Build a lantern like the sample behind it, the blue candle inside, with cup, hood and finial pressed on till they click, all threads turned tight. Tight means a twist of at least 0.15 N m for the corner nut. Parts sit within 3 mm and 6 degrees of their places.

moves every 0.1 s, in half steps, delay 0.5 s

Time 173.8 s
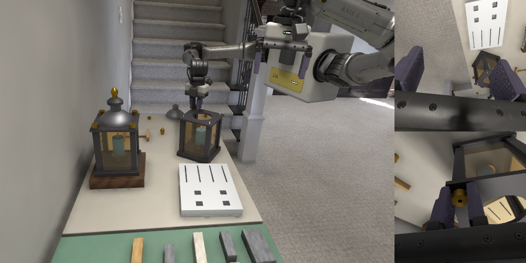C526 R504605527500600500591500458020e497556609 L551535406500600500403500525094e628517399

R501502498500616500500
R501502498500616500500
R501500498500616500500e501508503
R501500498500616500500
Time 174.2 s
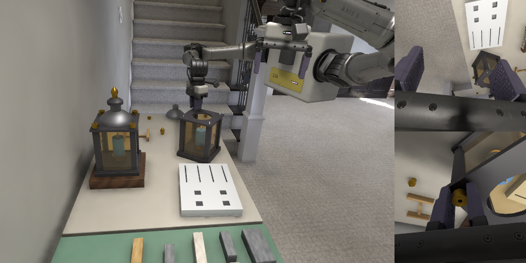C526 R504605527500600500545500411020e497558609 L551535406500600500403500525094e628517399

R501502498500616500500
R501500498500616500500
R501500498500616500500
R500500496500616500500e501506498
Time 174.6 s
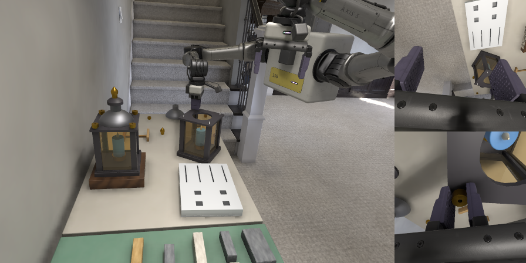C526 R504605528500600500462500408020e497560609 L551535406500600500403500525094e628517399

R500502496499618502500
R499500497499618502500
R499500497498616499500
R499500497498616499500
